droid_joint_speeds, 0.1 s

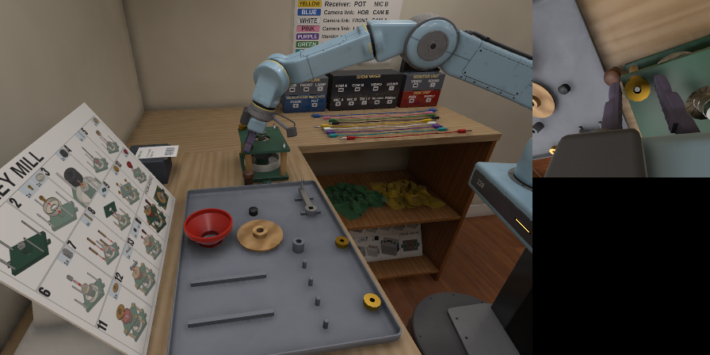R joints 0 64 -4 48 -7 57 -28, 824 -16 118, 35 4 -94, 11 -99 0, 36. Torso joints 582. Camera 710 713 451, 8 -86 -50, -100 -9 0

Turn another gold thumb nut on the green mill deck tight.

[0.35, 0.10, 0.61, -0.22, -0.25, 0.50, -1.80, 0.49, 0.000]
